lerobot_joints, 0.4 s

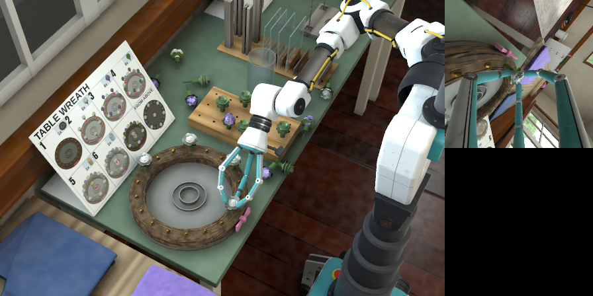R joints 68 40 -101 124 80 -25 -26, 380 152 875, -12 83 -55, -13 54 83, 32, tips 0 -27 198, 18 11 199, -17 10 198. Torso joints 378. Base. Camera -75 914 2229, 33 -52 -78, -85 -53 -1
{"j1.pos": 68.1, "j2.pos": 39.9, "j3.pos": -100.8, "j4.pos": 124.2, "j5.pos": 79.5, "j6.pos": -25.0, "j7.pos": -25.9, "grip.pos": 18, "thumb_x.pos": 0.0, "thumb_y.pos": -26.7, "thumb_z.pos": 198.2, "index_x.pos": 17.7, "index_y.pos": 11.0, "index_z.pos": 198.5, "middle_x.pos": -17.4, "middle_y.pos": 10.0, "middle_z.pos": 198.3, "t1.pos": 377.9, "forward.pos": 0.0, "left.pos": 0.0, "turn_left.pos": 0.0}

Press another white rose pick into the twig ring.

{"j1.pos": 67.1, "j2.pos": 39.1, "j3.pos": -101.3, "j4.pos": 122.5, "j5.pos": 79.2, "j6.pos": -24.5, "j7.pos": -26.9, "grip.pos": 10, "thumb_x.pos": 0.0, "thumb_y.pos": 5.5, "thumb_z.pos": 186.7, "index_x.pos": -16.3, "index_y.pos": -16.3, "index_z.pos": 179.5, "middle_x.pos": 17.9, "middle_y.pos": -15.0, "middle_z.pos": 179.3, "t1.pos": 377.5, "forward.pos": -0.1, "left.pos": 0.0, "turn_left.pos": 0.0}
